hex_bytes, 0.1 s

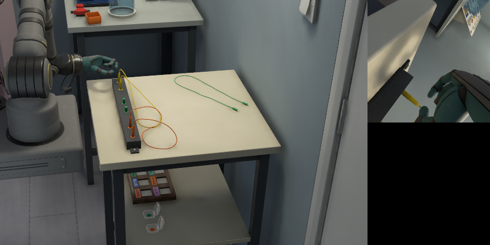R -193 897 1767, 94 16 -29, 31 -8 95, 10, tips 14 23 90, 15 55 91, 5 36 62. Base. Camera 965, 1 52 85, 100 -3 0

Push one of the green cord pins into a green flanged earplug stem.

76880C85E82386B80ADE8800800800800800800800800800800800800
